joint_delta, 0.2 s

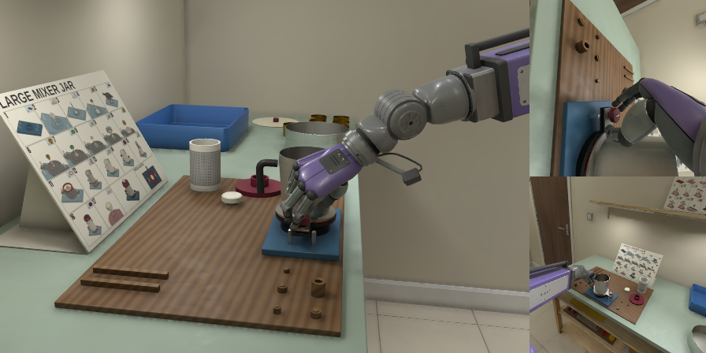R joints -11 74 21 -11 -28 -31, 667 92 76, 32 -41 -85, 78 63 0, 36, tips 15 22 122, 24 73 123, 7 73 123, -8 31 78, -18 32 70. Torso joints 694. Base. Camera 707 933 406, 3 -95 -30, -100 -4 2

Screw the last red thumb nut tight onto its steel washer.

R500501501501499501493t500504500i500498500m500496500r500500500l500500500 B500500500
